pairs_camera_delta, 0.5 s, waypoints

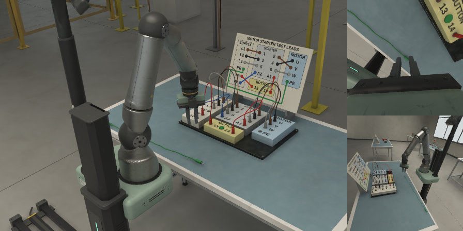R 80 23 1749, 9 91 40, 99 -14 10, 20. Base. Camera 1888, -7 -87 -49

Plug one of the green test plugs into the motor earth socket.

position x=-13 y=+44 z=-23 rotation rx=-14.6 ry=-12.2 rz=-11.8 | base forward=+0 left=+0 turn_left=+0.0
